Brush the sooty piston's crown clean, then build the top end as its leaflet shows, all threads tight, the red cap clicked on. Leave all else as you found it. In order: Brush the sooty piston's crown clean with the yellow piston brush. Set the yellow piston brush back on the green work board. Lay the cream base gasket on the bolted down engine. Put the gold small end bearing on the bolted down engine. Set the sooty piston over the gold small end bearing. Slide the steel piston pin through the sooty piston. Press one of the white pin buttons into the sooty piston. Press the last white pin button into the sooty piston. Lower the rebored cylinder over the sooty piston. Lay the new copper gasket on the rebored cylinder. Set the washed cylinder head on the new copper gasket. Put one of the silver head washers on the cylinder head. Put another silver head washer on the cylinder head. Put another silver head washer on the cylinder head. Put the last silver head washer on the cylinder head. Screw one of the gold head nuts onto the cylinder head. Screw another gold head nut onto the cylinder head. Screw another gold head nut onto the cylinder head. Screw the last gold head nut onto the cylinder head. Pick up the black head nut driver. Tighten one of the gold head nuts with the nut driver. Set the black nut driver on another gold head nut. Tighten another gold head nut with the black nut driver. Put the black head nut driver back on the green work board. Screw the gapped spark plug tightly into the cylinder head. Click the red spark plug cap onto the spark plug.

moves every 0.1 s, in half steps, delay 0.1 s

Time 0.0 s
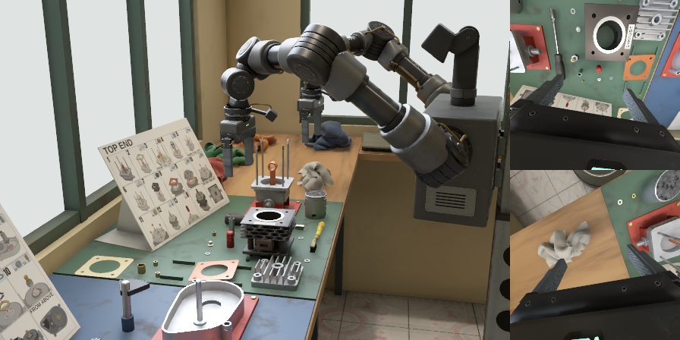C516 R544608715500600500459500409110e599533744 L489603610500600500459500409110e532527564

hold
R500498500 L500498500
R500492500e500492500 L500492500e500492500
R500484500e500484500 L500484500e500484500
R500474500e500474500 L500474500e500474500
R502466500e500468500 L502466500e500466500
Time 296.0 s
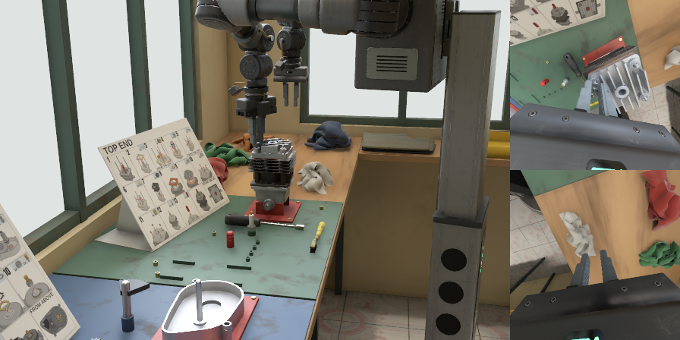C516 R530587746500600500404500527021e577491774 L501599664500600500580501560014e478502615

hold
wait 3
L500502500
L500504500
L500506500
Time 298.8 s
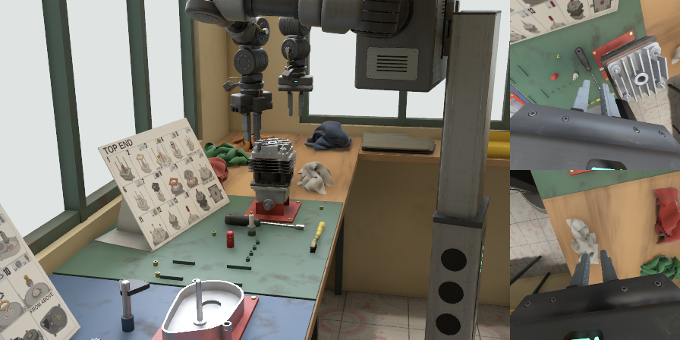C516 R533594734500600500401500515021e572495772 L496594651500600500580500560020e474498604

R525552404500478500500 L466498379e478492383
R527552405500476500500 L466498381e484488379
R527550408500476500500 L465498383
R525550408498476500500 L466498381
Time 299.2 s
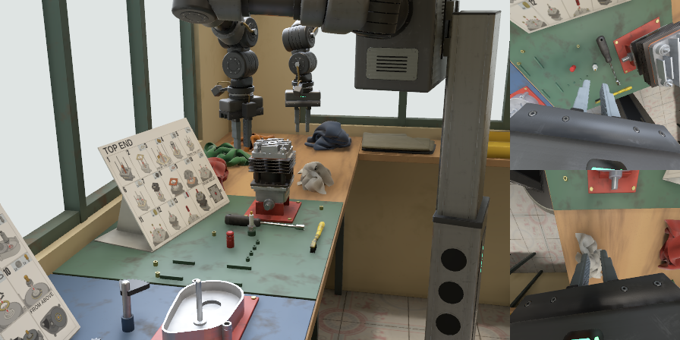C516 R538605714500600501400500498021e558505762 L489593625500600500580500560020e469496575

R525552406498476500500e435552434 L466498379
R525550404500478500500 L466498379
R525548404500478500500 L466498381
R525550406500476500500 L466498381
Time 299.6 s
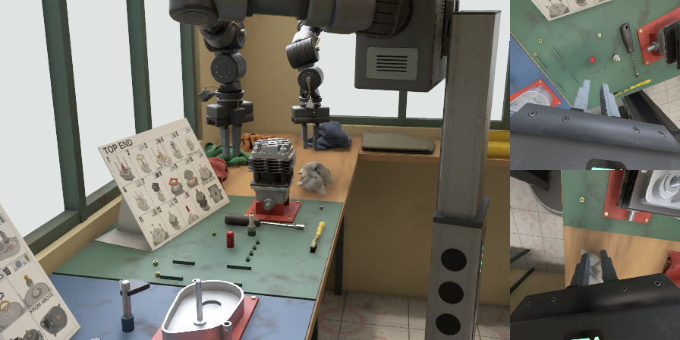C516 R543613698500600500401500485021e548512753 L484593606500600500580500560020e470496556

R525552408500476500500 L466496381e543498374
R524556412500478500500 L467496383e550498381
R521564426500482500500 L467496383e558500384
R516574446498486500500 L467498387e558506396
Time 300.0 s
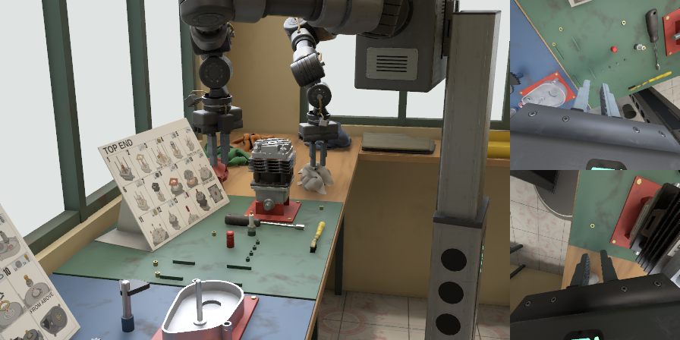C516 R547623681500600500404500471021e539524736 L477592583500600500580500560020e478496532

R509572471 L471498402
R506562487500496502500 L477498421
R502546498 L486500446
R500528500 L490498467
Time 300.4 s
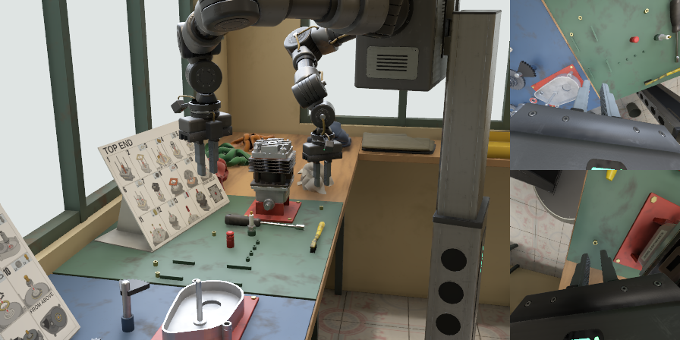C516 R549637675500600501406500466021e539538728 L472592564500600500580499560020e490498513

R500514500 L494500483
L497500494
hold
hold
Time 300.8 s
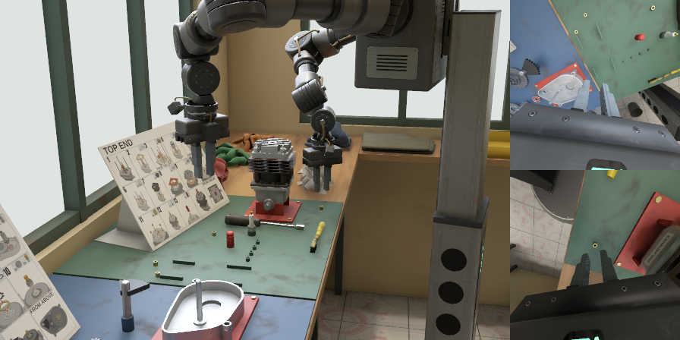C516 R549639675500600500406500466021e540540728 L471592562500600500580500560020e491498511

hold
hold
R500506500500498500500
R500516500500496498500
R500534500498490498500
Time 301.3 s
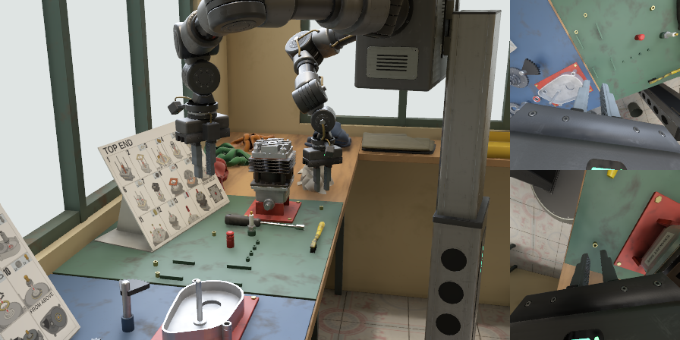C516 R549639675500600500406500465021e540540728 L471592562500600500580500560020e491498511

R500546500498488500500
R500552502498488500500e522542503
R500546500500492500500e526548505
R500536500500494500500e524540505
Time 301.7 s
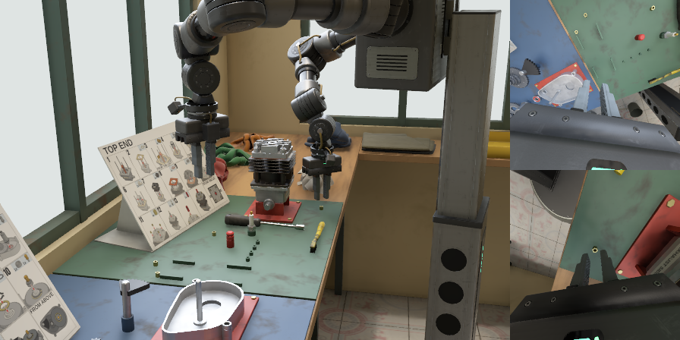C516 R549647675500600500409500459021e542545728 L471592562500600500580500560020e491498511

R502524500
R500514500
hold
hold
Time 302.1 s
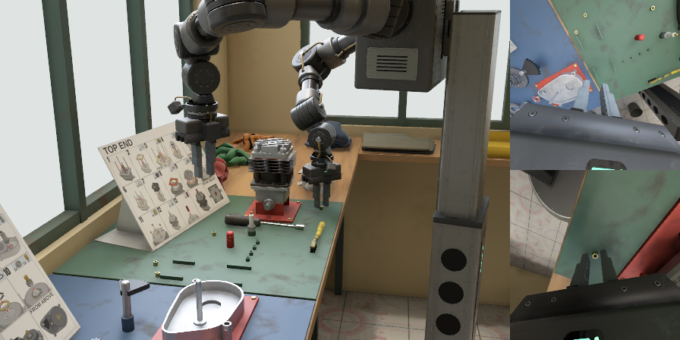C516 R549652676501600500410501457021e546551729 L471592562500600500580500560020e491498511

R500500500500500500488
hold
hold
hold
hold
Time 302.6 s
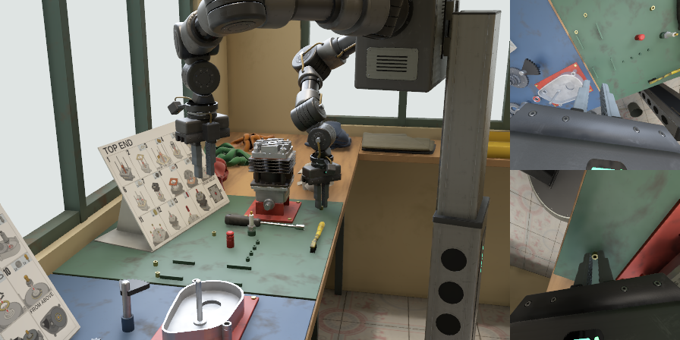C516 R549652675501600500410500457010e546551729 L471592562500600500580500560020e491498511

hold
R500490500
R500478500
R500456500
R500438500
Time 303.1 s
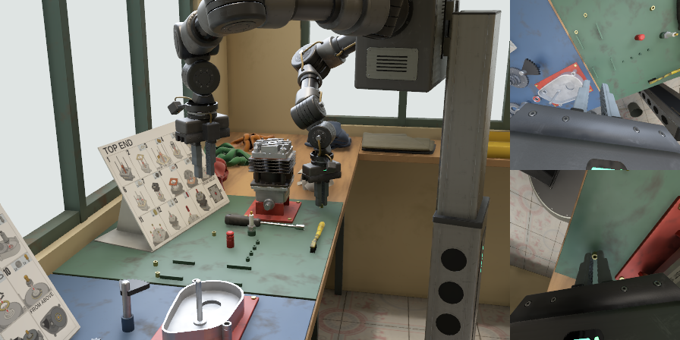C516 R549649675500600500410500457010e544548729 L471592562500600500580500560020e491498511

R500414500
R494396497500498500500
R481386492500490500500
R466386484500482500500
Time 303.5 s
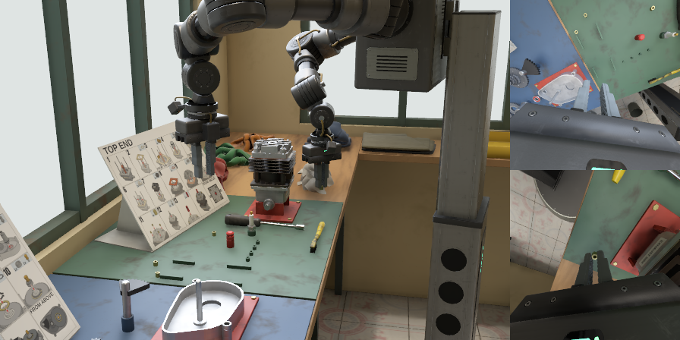C516 R548633675500600499410500456010e541540730 L471592563500600500580500560020e491498511

R452392476500474500500
R445394471500470500500e458384463
R441396469500466500500e461368455
R441398471502466500500
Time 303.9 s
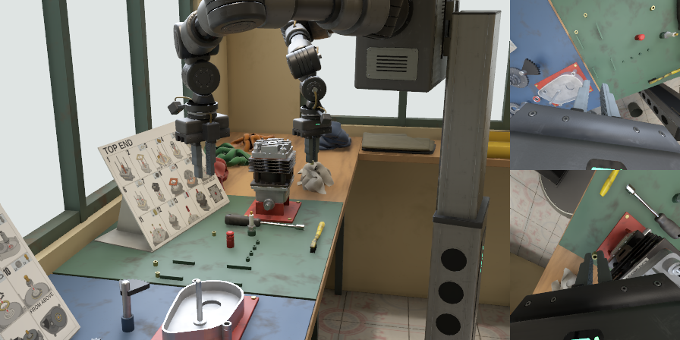C516 R538610670500600499420499440010e531515724 L471592563500600500580500560020e491498511

R437402468500464500500
R435412468500464498500
R433436468500464500500
R439460471500466500500
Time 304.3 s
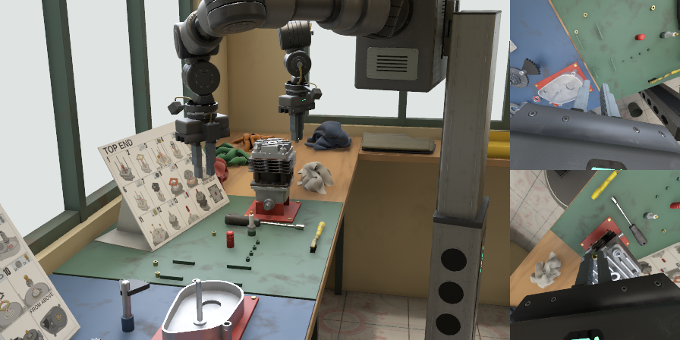C516 R528595665500600500434500425010e529501720 L471592562500600500580500560020e491498511

R452482476500474500500
R468490484500482500500
R485496492
hold
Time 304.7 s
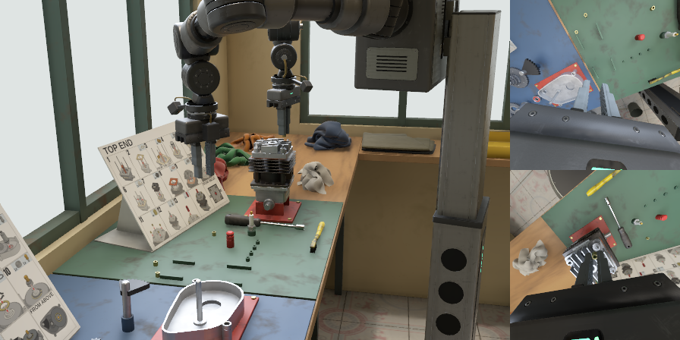C516 R519591660500600500448500415010e528495714 L471592562500600500580500560020e491498511

hold
hold
hold
R500506500
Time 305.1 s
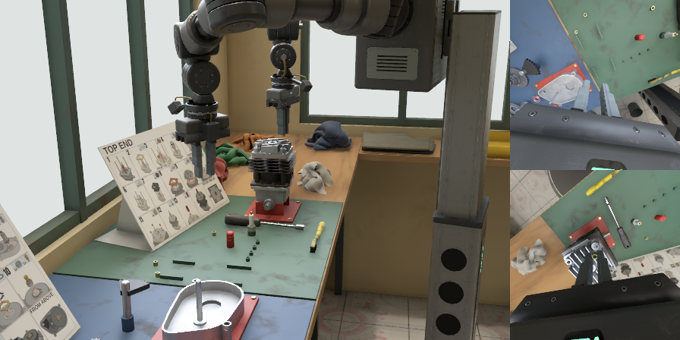C516 R519591660500600500448500415010e528495714 L471592563500600500580500560020e491498511

R498514500
R498524498
R498526498
R500524500
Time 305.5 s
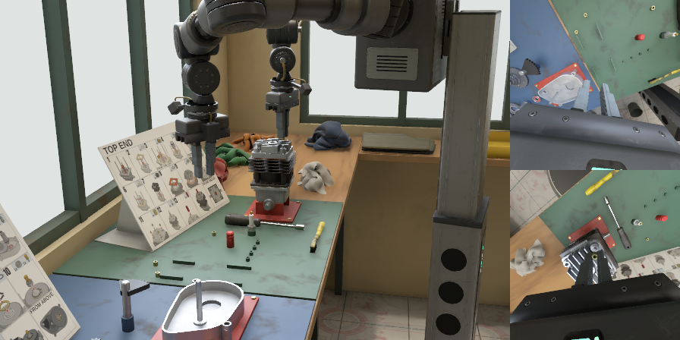C516 R519595660500600500447500415010e527498714 L471592562500600500580500560020e491498511

R500518500
hold
hold
hold
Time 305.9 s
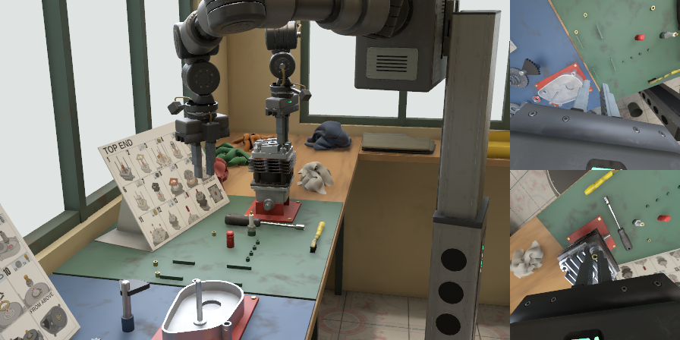C516 R519597660500600500447500415010e527500713 L471592562500600500580500560020e491498511

hold
R502502502
R502504502
R502506500
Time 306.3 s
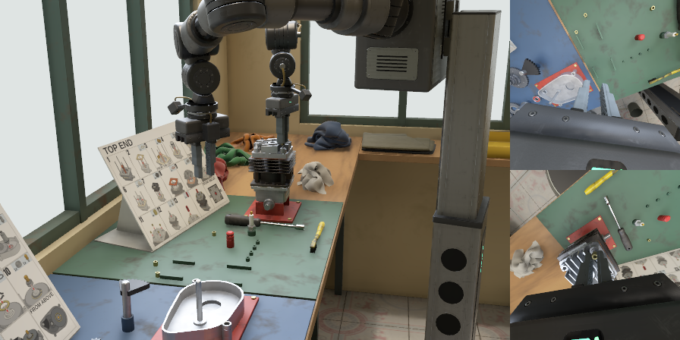C516 R519597660500600500447500415010e527500714 L471592562500600500580500560020e491498511

R500506500
R500508500
R500506500
R500506500
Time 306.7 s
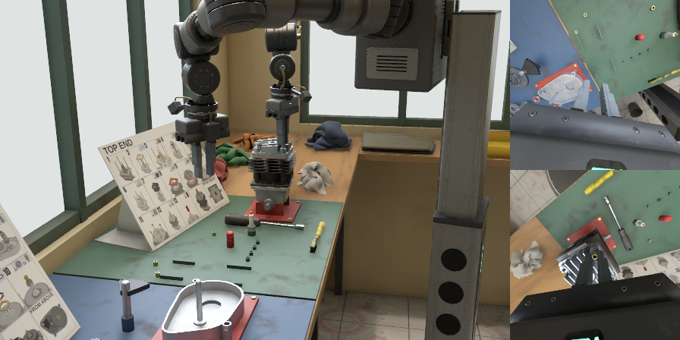C516 R519599660500600500447500415010e527501713 L471592562500600500580500560020e491498511

R500500500
hold
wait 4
R500500502500542500500
R500500502500586500500
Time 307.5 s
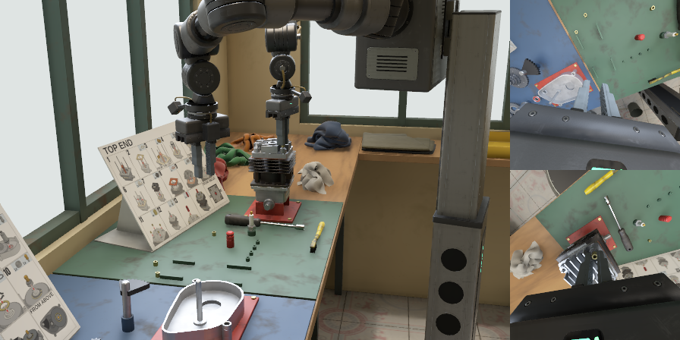C516 R519599660500600500447500415010e527501713 L471592562500600500580500560020e491498511

R500500500500616500500
R500500500500620500500e500500500 Le500498500
R500500500500620500500
R500500500500618500500
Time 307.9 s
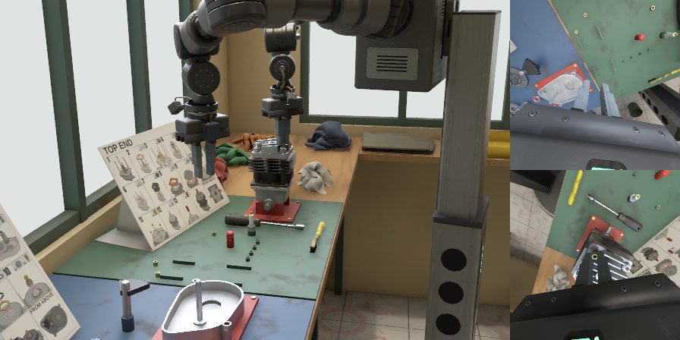C516 R519599660500600500407500462010e527504714 L471592562500600500580500560020e491498511

R500500500500620500500e500500500 Le500498500
R498500500500620500500e498490496 Le500496500
R498500500502620502500
R498500500502620502500e500508500
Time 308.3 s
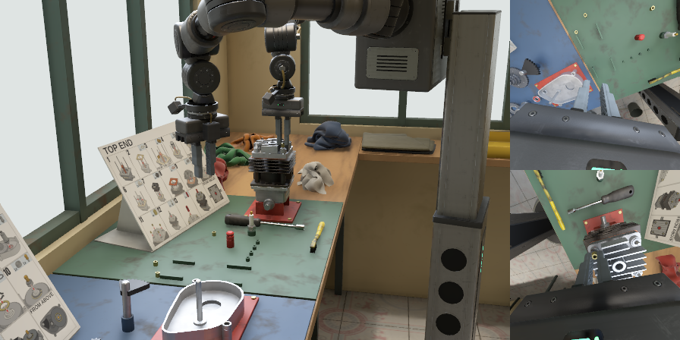C516 R519599660501600500407501538010e527503714 L471592562500600500580500560020e491498511

R498500500500620502500e500496498 Le500498500
R496500502500620500500
R496500502500620500500e500500502
R496500502500622500500e500492500
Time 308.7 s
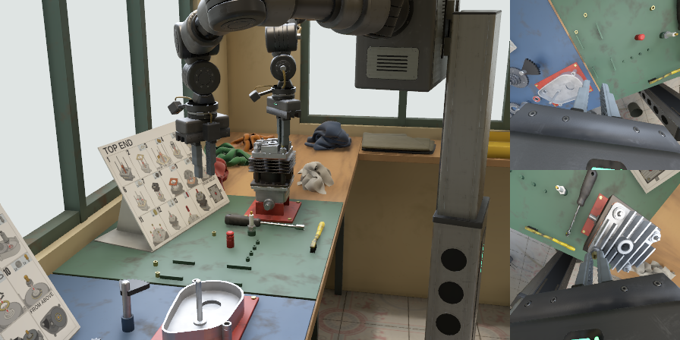C516 R519599660500600500460500592010e527504714 L471592562500600500580500560020e491497511

R496500502500622502500
R496500502502620502500
R496500504502620500500e500496498 Le500500498
R496500504502620500500
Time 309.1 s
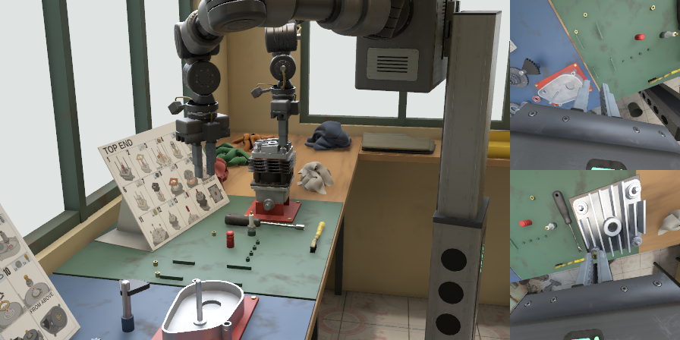C516 R519599660500600500536500593010e527504714 L471592562500600500580500560020e491498511

R498500504502620502500e500500500
R498500504502620502500e500498500
R498500504500622502500e502492498 Le500504500
R498500504500620500500
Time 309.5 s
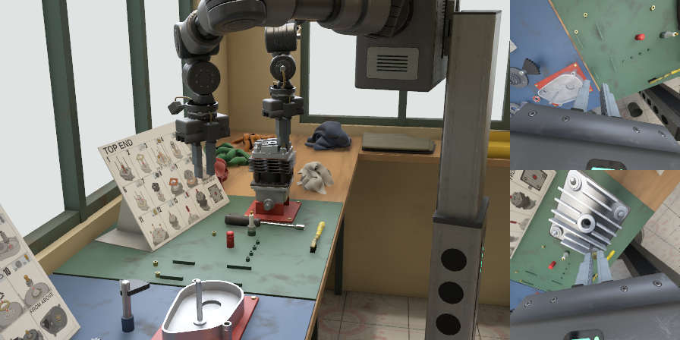C516 R519599660500600500591500541010e527504714 L471592562500600500580500560020e491497511

R498500504500620500500e500504504
R498500504500620500500e500494498 Le500498502
R500500504502622500500
R500500504502622500500e500506500
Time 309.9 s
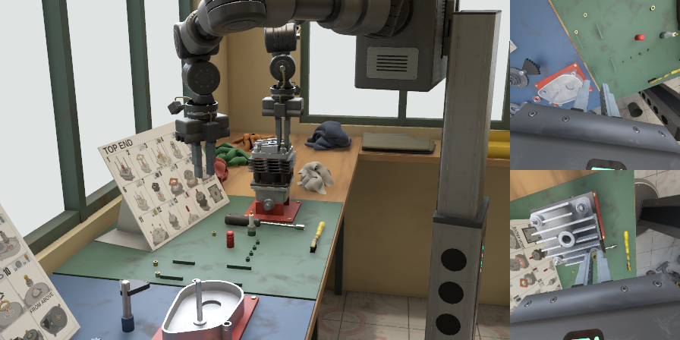C516 R519599660500600499590500456010e527504714 L471592562500600500580500560020e491498511

R500500504500620500500e500508504
R500500504500612500500e500492500 Le500502500
R500500504500576500500
R500500504502536500500
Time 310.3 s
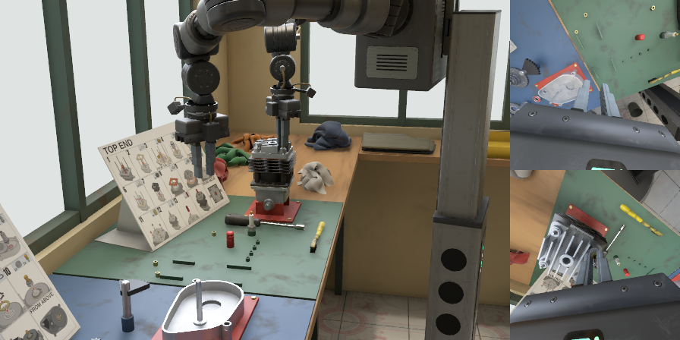C516 R519599660500600499543500410010e527505715 L471592562500600500580500560020e491497511

hold
hold
R500500502500498500500
R500500502500498500506
hold
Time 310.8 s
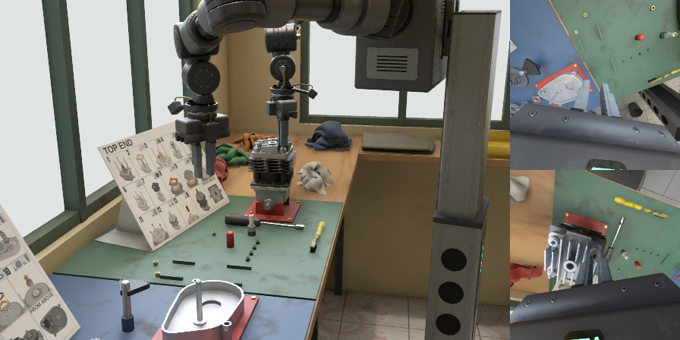C516 R519599660500600500528500404010e527504714 L471592562500600500580500560020e491498511

hold
R500500502
R502500500500476500500
R502500500500432500500e498484496
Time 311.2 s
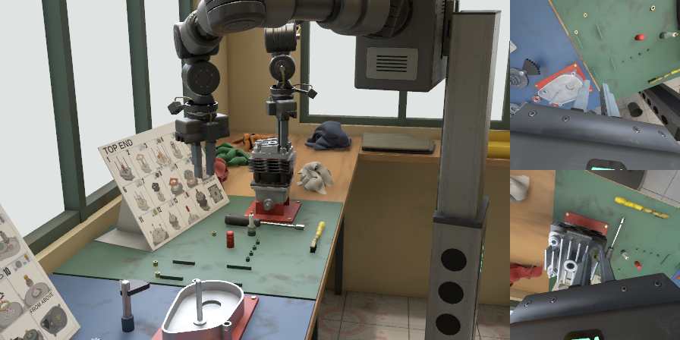C516 R519599660500600500529500404016e527504714 L471592562500600500580500560020e491498511

R502500500500396500500
R500500500500380500500
R500500500500376500500e498470486
R500500500500376500500
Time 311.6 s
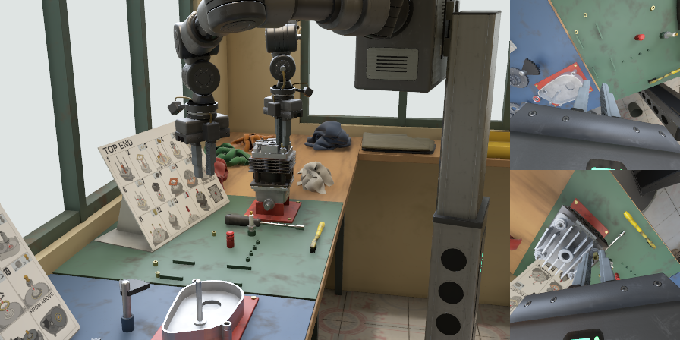C516 R519599660500600500574500433016e527501713 L471592562500600500580500560020e491498511

R500498502500376500500
R502500500500374500500
R500498500500376500500
R500500500500376500500e500472484
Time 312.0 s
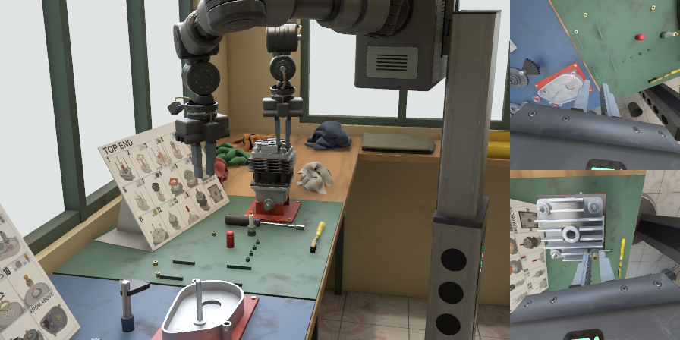C516 R519599660500600500598500517016e527495710 L471592562500600500580500560020e491498511

R500500502500376500500
R500498502500378500500
R500498500500376500500
R502500500500376500500e500496500
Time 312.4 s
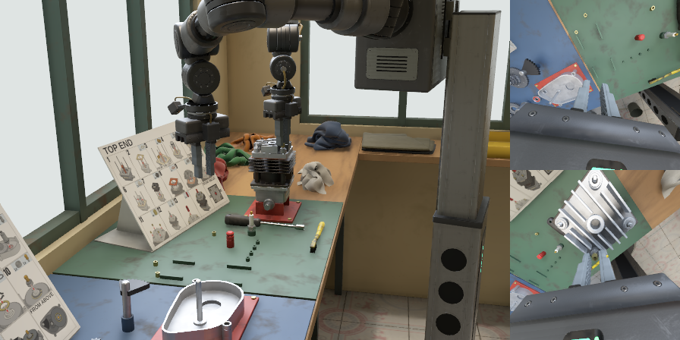C516 R519599660500600500556500583016e527490707 L471592562500600500580500560020e491498511

R502500500500376500500
R500500500500378500500e500504504
R500500500500376500500
R500500500500374500500e500498498
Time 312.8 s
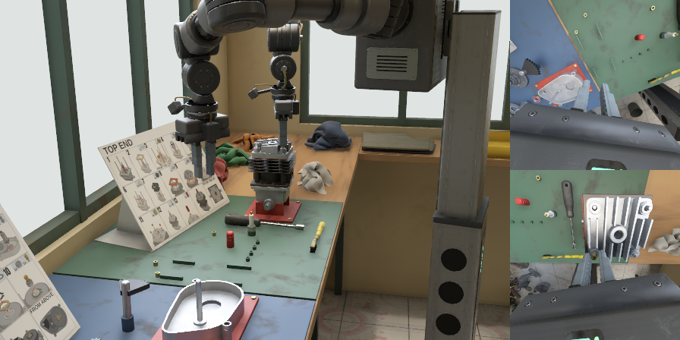C516 R519599660500600500489500599016e527490707 L471592563500600500580500560020e491498511

R500500500500374500500e500506502
R500500500500374500500
R500500500500376498500e500500502
R502500502500376500500e500504500
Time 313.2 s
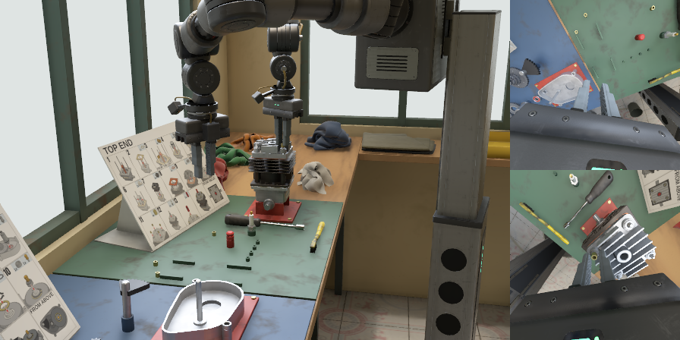C516 R519599660500600500421500561016e527491707 L471592562500600500580500560020e491498511

R502500500500376500500
R500498500500376500500e500502502
R500500500500376498500
R500500500500378498500
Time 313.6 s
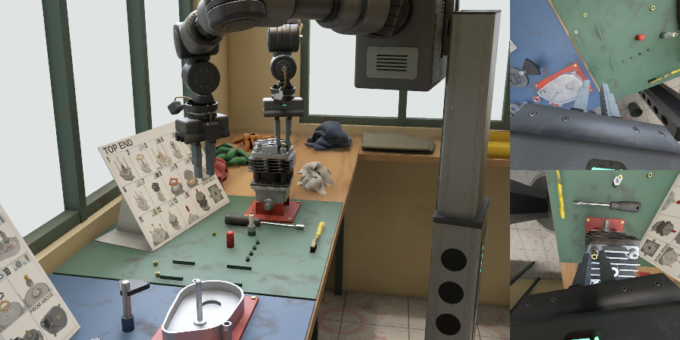C516 R519599660500600500403500474016e527491707 L471592562500600500580500560020e491498511

R500500502500400500500
R500498500500444500500
hold
R502500500500498500500
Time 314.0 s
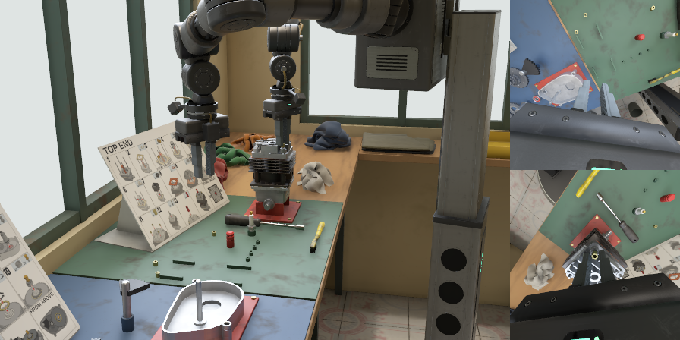C516 R519599660500600500430500428016e527488706 L471592562500600500580500560020e491498511

R502500502500500500493
hold
hold
hold
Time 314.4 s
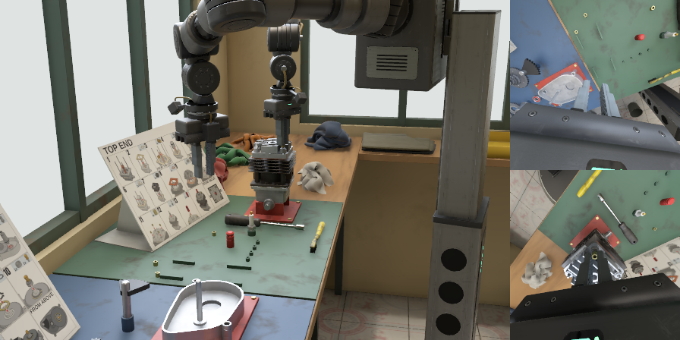C516 R519599660500600500431500428010e527488705 L471592562500600500580500560020e491498511

R500500502500524500500
R500500502500566500500
R500500502500604500500
R500500500500622500500
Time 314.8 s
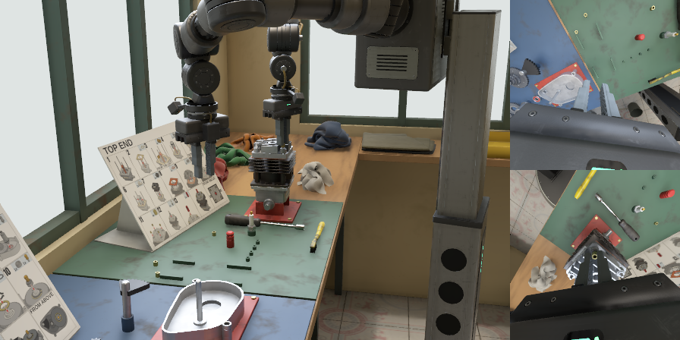C516 R519599660500600500415500447010e527491707 L471592562500600500580500560020e491498511

R500500500500626500500
R500500500500624502500
R500500500500624502500
R498500500500624500500
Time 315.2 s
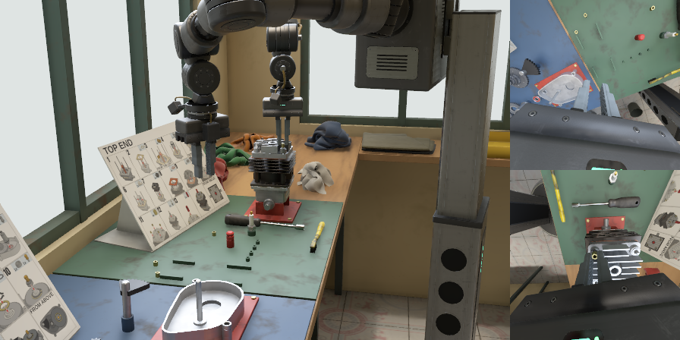C516 R519599660500600500401500515010e527495710 L471592562500600500580500560020e491498511

R498500500500624500500
R498500502500624500500e503520508
R498500502500624502500
R498500502502624502500
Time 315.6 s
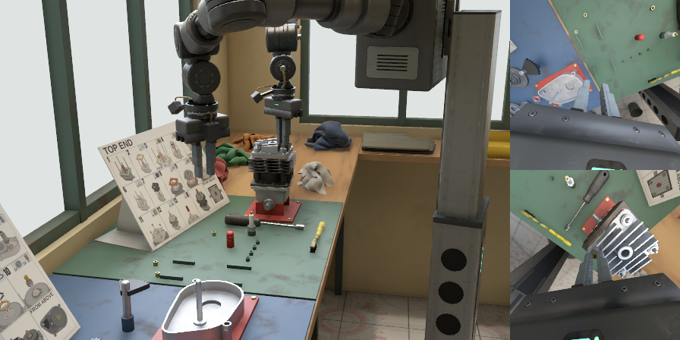C516 R519599660501600500442501582010e527500713 L471592563500600500580500560020e491498511

R498500502502624500500
R498500502500624500500
R498500504500626500500e500504502
R498500504500626502500e498494498 Le498488504
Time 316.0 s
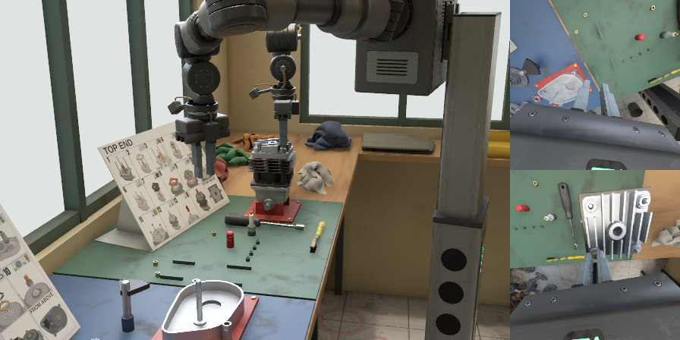C516 R519599660501600500518500598010e527504714 L471592562500600500580500560020e491499511

R498502504502624500500
R498502504502624500500e500506500
R500502504502624500500e501496494 Le500504500
R500502504502624500500
